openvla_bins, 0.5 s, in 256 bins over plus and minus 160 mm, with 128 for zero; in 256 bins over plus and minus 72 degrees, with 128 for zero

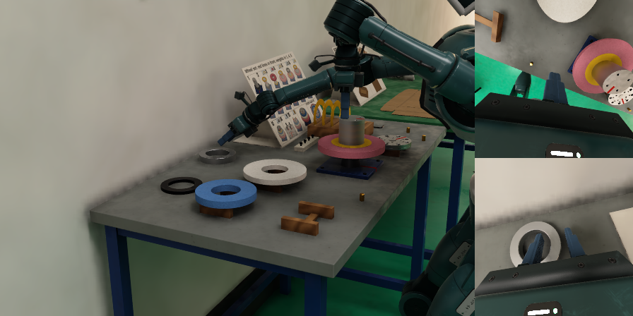R -38 -61 2005, -64 53 55, 49 -28 83, 42. L 289 -118 1635, 2 95 31, 28 -31 91, 0. Base. Camera 620, -3 -95 -31

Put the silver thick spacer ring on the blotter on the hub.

128 129 128 128 128 128 97 128 128 128 128 128 128 0 128 128 128
